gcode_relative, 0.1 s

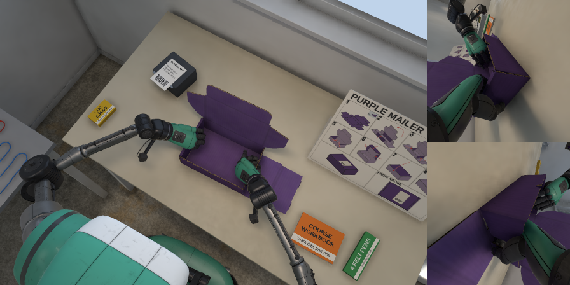R 543 -105 17, 72 -15 -68, -1 97 -23, 0, tips 15 32 125, 21 45 124, 5 45 121, -12 46 120, -28 87 110. L 532 125 29, 51 -5 -86, 2 100 -5, 4, tips 15 -38 123, 21 -57 124, 4 -58 124, -12 -60 121, -27 -62 109. Base. Camera 161 -154 1197, 31 17 -93, 45 -89 -1

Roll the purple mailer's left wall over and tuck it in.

T2 G91 G1 X-0.4 Y-0.3 Z-3.8 A0.0 B-3.7 C0.1 S0.2
